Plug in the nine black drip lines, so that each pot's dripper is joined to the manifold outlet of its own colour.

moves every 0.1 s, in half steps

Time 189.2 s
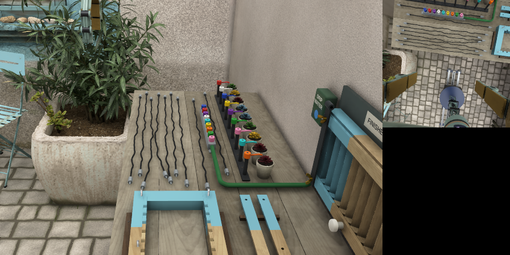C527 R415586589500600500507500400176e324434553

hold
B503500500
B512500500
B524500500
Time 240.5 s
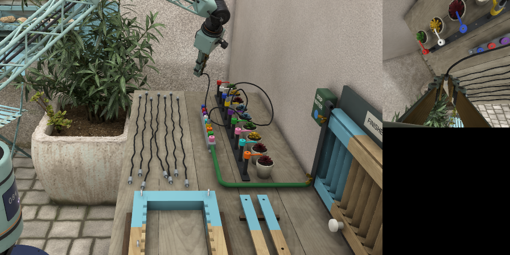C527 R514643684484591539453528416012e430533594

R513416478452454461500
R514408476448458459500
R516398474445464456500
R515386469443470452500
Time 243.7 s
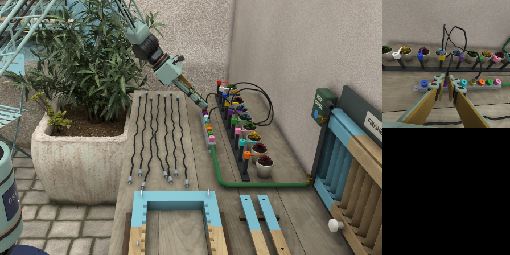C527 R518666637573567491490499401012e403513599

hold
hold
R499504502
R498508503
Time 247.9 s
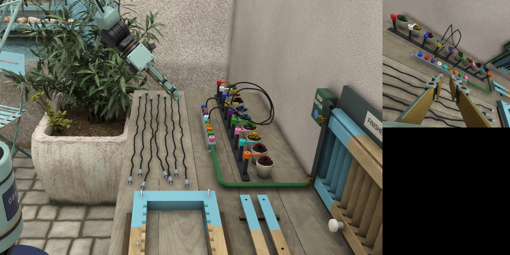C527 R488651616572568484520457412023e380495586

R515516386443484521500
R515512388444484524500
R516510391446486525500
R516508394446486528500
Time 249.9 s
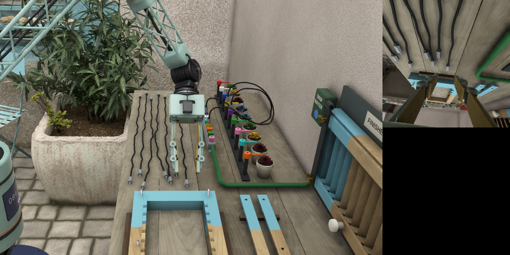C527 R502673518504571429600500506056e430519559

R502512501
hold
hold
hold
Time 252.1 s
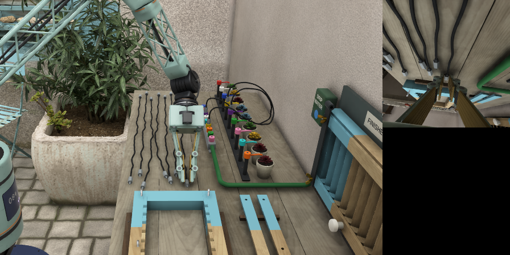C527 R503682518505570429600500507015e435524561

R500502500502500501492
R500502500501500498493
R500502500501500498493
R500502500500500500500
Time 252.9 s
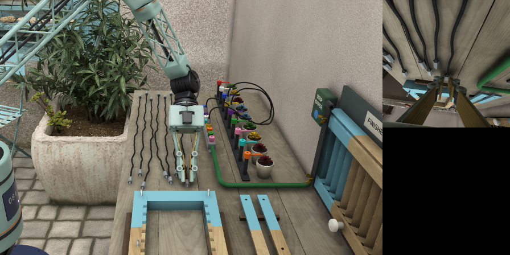C527 R503682518505571429600500507014e435524561

R500484500502502497500
R502466501503506492500
R499448504510520482500
R501446506516536474500
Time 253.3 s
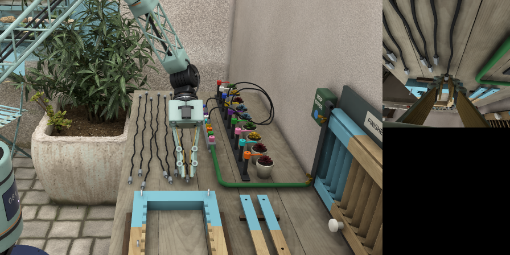C527 R503676518506572431600493501014e431519559

R501444508520550468500
R502448511522558462500
R501446516522562462500
R502444518522562462500
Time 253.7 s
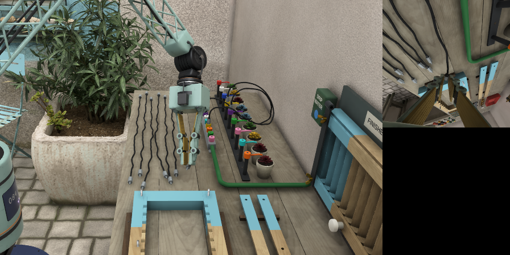C527 R503664521501581441587470460014e422511553

R504442525522564462500
R505440531520564461500
R506438536519562462500
R509438543519562462500
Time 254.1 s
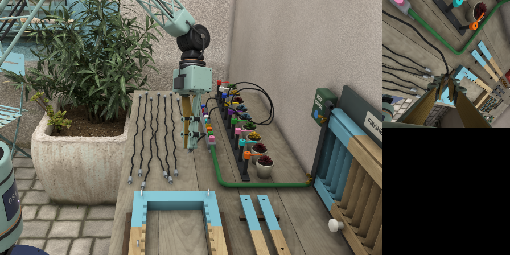C527 R504652527501589454548459423014e413503548

R511438550519562462500
R514438556519564462500
R518438561519564462500
R522438562519562462500
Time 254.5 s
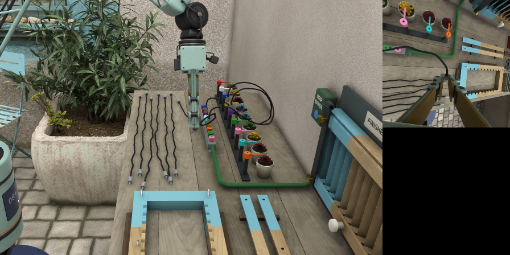C527 R507638539508593463495464407014e403496548

R529436562520562461500
R538432556519562459500
R550440540520560461500
R562454527519556462500
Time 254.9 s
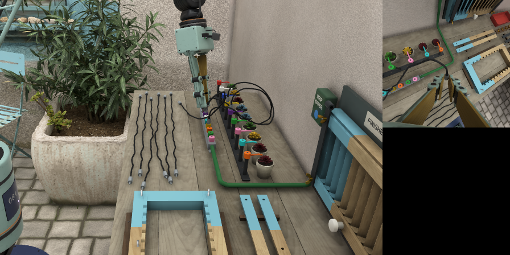C527 R515625550519593469446484417014e397493549

R567488516511546466500
R568524511500532468500
R556548510487510469500
R539554510479490471500
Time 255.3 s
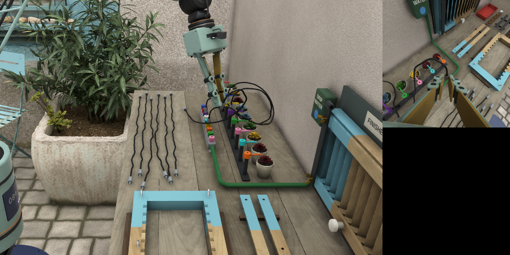C527 R528627553530589466426500433014e402496553

R528552512478478472500
R525552513480474476500
R522546511485470482500
R520540509488466486500
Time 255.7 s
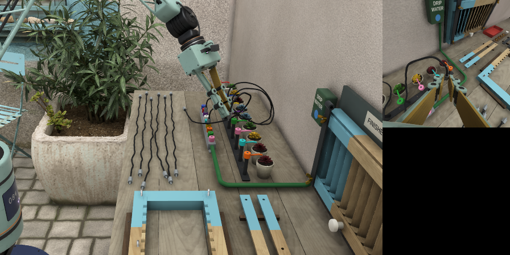C527 R534637555551577460437501422014e404499558

R520540507489464488500
R527548504492466490500
R536556501496466495500
R542560500498470499500
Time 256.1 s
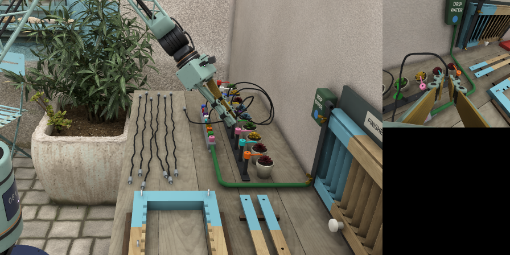C527 R541646556564571470457500410014e409501557

R539546496
R530528492
R516512494
hold
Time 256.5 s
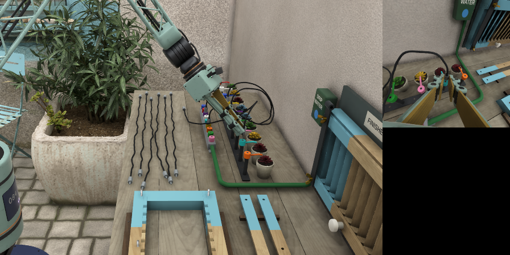C527 R547653555566571474464500407014e415506556

hold
hold
R500502500
hold
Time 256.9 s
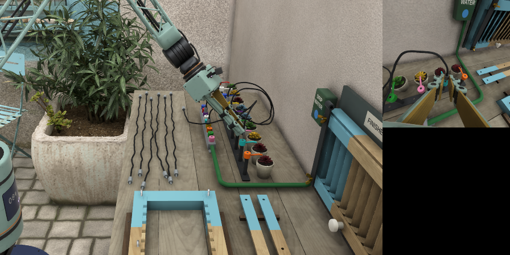C527 R547653555566570474464500407014e415505556

hold
hold
hold
hold
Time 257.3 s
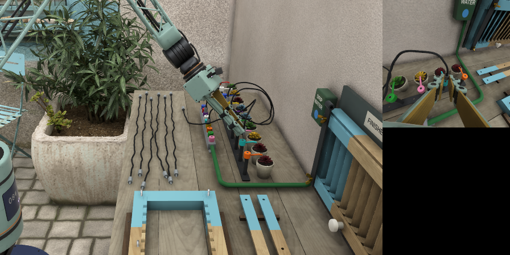C527 R547653555566570474464500407014e415506556

hold
hold
hold
hold
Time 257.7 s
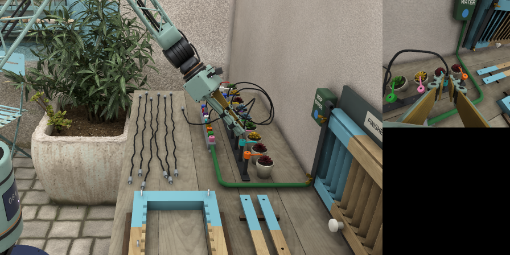C527 R547653555566570474464500407014e415506556

hold
hold
hold
R500504500
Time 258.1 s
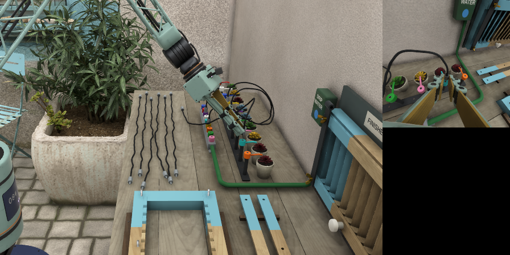C527 R547653555566570474464500407014e415506556

R500508503
R500512503
R500512500
R500512500
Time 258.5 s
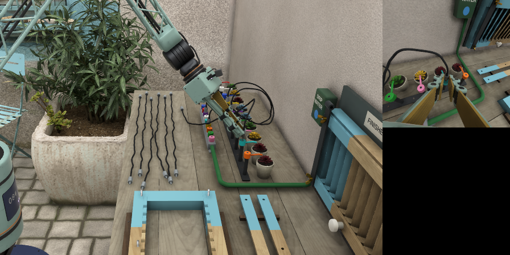C527 R547655555566570474464500407014e417507556

R500514500
R500518500
R500520500
R500524500
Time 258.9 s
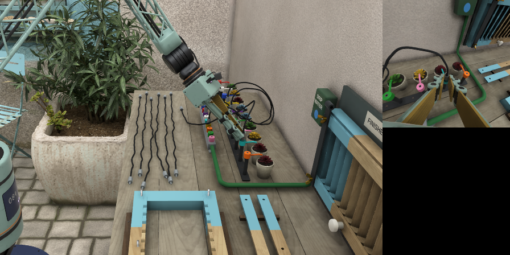C527 R547658555567570474464500407014e418508557

R500526500
R500524500
hold
hold
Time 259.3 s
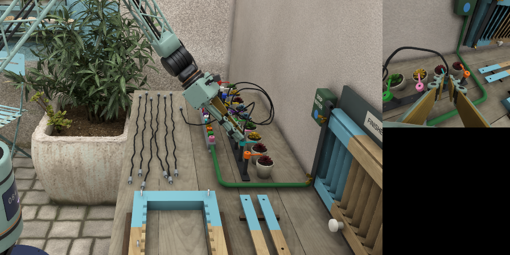C527 R547659555567569474464500407014e419509558

hold
R500508500
R500498500
hold
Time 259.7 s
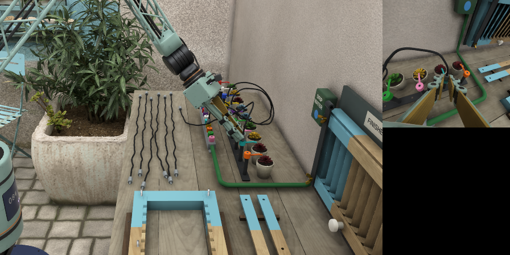C527 R547659555565571474464499407014e419509557

R500498500
hold
hold
R500498500500500500510
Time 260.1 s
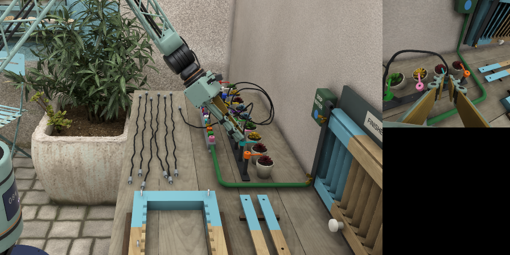C527 R547659555565571474464499407014e419509557

R500498500501498496509
hold
hold
hold
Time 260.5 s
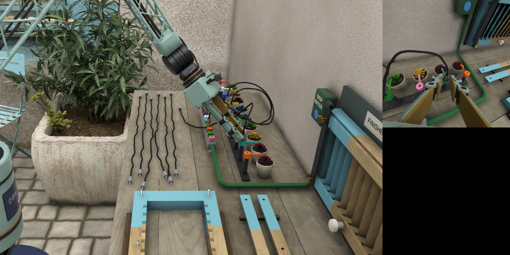C527 R547659555567570475465500406023e419508557

hold
R485490507
R466476513500498500500
R442452523498496499500
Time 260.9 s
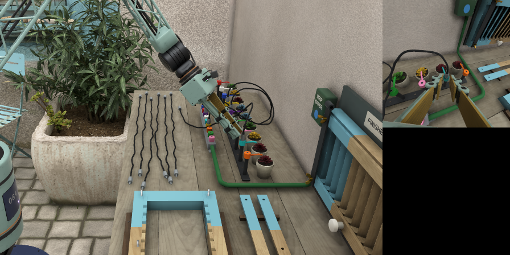C527 R542655557567570475466500406023e416506557

R423436529500494500500
R409422536503498500500
R399414536507504500500
R395412541512512504500
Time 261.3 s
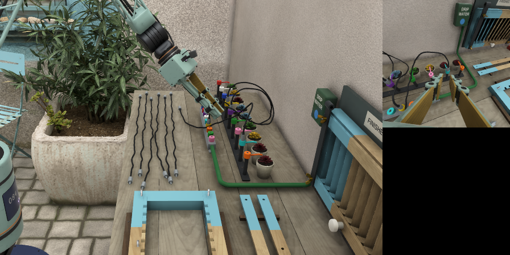C527 R523639565569569478466504406023e395493556

R395412541515518506500
R402422546520520509500
R407432552524520512500
R424448566525520513500
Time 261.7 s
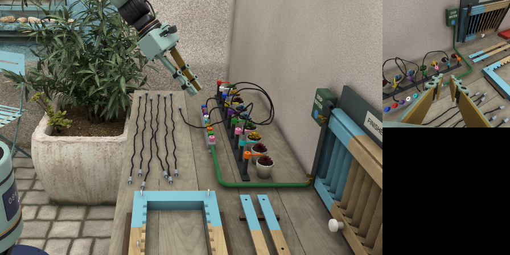C527 R503622574563575480453516413023e372482554

R441466583527518517500
R459480593528516520500
R471488597531516522500
R481498604533516523500
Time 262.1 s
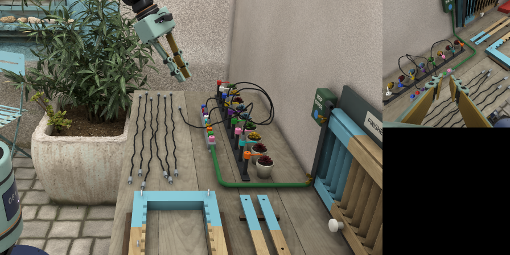C527 R495618594551585488440526424023e365481555

R488506607536514525500
R493514607538514526500
R498518604540514526500
R500524605544512528500
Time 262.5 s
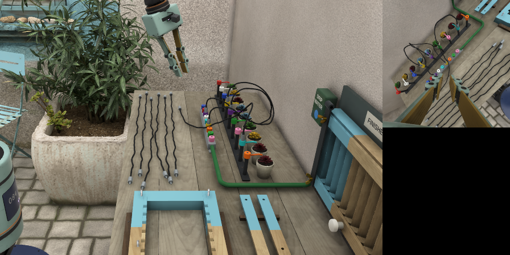C527 R493621615535594505427531439023e373484560

R500528605544512531500
R502534604546512532500
R501544606547512531500
R501552603549512532500
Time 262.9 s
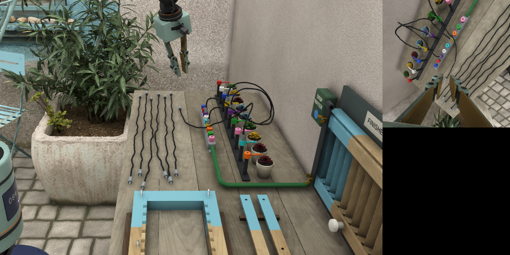C527 R493629637516594530415529456023e386490564

R501562603549514532500
R504576598547516533500
R502588592547518533533
R504608578545520534500
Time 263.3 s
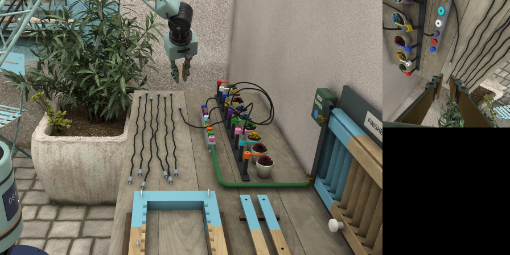C527 R493646656500583555405517475023e405502569

R504620564539522532500
R504620542530522526500
R502608526522518521500
R502580511512510514500
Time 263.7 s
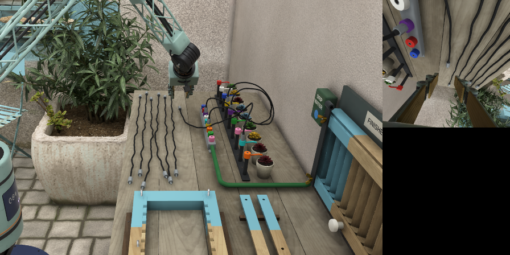C527 R493669664494572569401502490056e424519575

R502556504504506508500
R500528500
hold
R500500500500500500500
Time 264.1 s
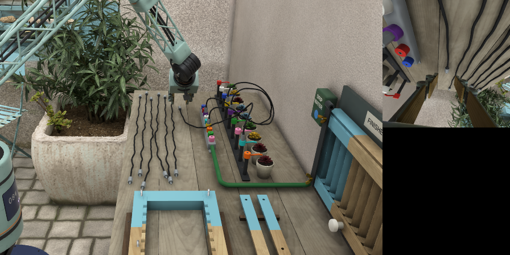C527 R493675665494571570400500491056e429524576

hold
hold
R502502501500498500466
R502504501500496500500
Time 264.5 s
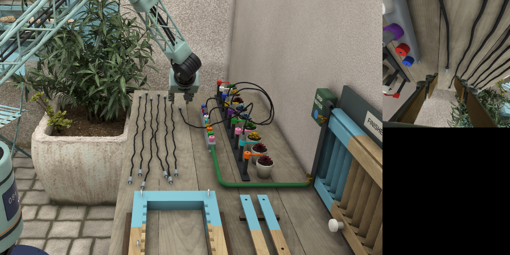C527 R494675665493571570400500490056e430524576

R502508501500496500500
R502512501
R502518501
R502520501
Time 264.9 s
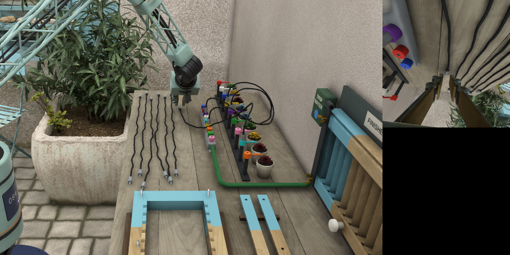C527 R494678665492571570401500489022e431526577

R500518500
R500516500
R500514500
R502512501
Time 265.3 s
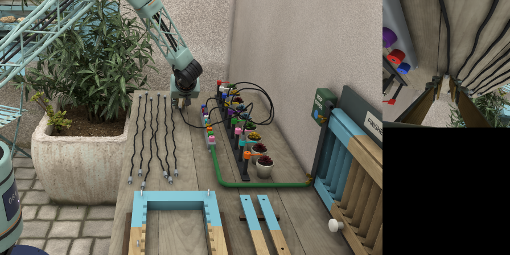C527 R494681665492571570401500489022e433528577

R500510500
R500508500
hold
R500504500
R500504500500500500490
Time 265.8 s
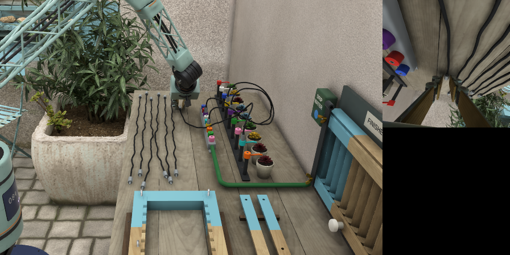C527 R494682665492571570401500489022e434529578

R500504500500500500490
R500504500500500500490
R500504500498500499492
R500504500498500499493
